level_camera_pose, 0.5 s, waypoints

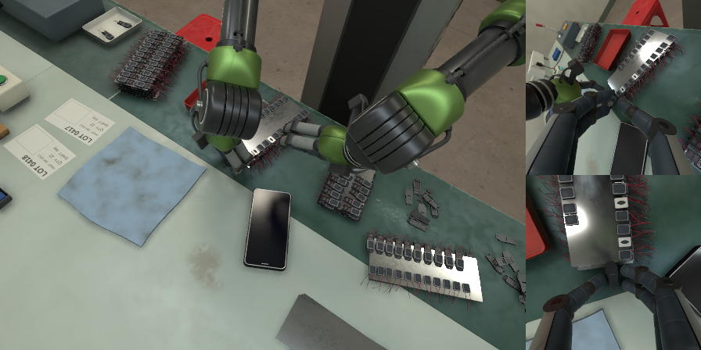R -13 602 427, 22 97 12, 69 -7 -72, 20, tips 0 -19 145, 12 18 146, -12 19 146. L 97 500 397, -59 60 54, 74 67 7, 7, tips 0 13 146, 12 -11 146, -12 -12 146. Camera 621, 7 84 54, 100 -9 0
R497651357522597512569493428020t500500500i500500500m500500500 L524625349441560554574567507007t500500500i500500500m500500500

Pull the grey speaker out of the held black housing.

R497651357522597513570494429016t500503500i500496500m500495500 L524625349440560554574567507007
